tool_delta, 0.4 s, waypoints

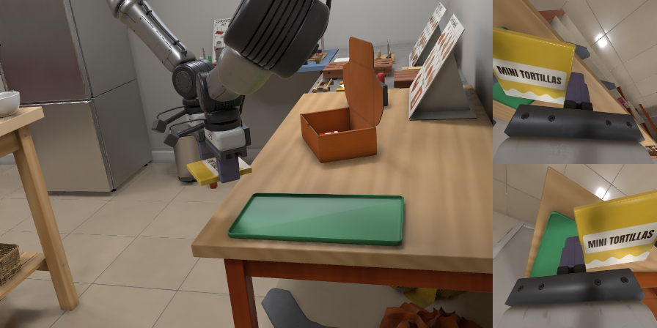R -78 355 902, -3 100 5, -36 -6 93, 0. L -125 353 1022, 3 100 -5, -35 6 93, 0. Base. Camera 469, -4 35 94, 99 12 0

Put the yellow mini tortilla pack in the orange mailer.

R510525500499501480500 L533517498502500480500 B500500500
